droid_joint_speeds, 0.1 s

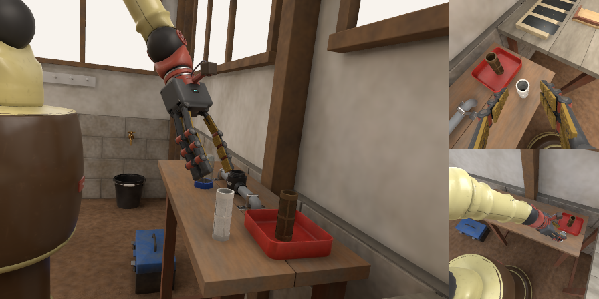R joints 19 -25 80 91 -83 20 -70, 488 -252 140, 35 -47 -81, -79 -61 1, 66. Torso joints 259. Camera 364 -792 270, 25 95 -17, 97 -24 10

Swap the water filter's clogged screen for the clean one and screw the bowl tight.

[0.02, 0.06, 0.16, -0.19, -0.10, -0.01, 0.09, 0.59, 0.000]
